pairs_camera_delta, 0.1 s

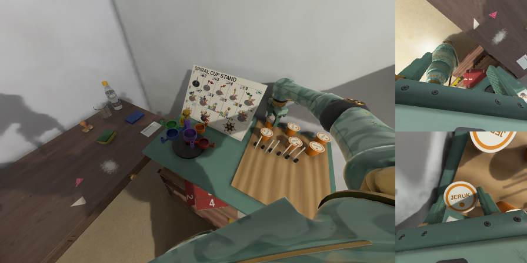R 422 -63 750, 15 65 75, 8 75 -66, 61. L -472 99 219, 0 66 75, 11 -74 66, 110. Base. Camera 577, 0 -67 -75

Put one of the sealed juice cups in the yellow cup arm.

R: position x=+0 y=+1 z=+0 grip=-4 | L: rotation rx=+0.0 ry=+0.0 rz=+0.0 | base forward=+0 left=+0 turn_left=+0.0
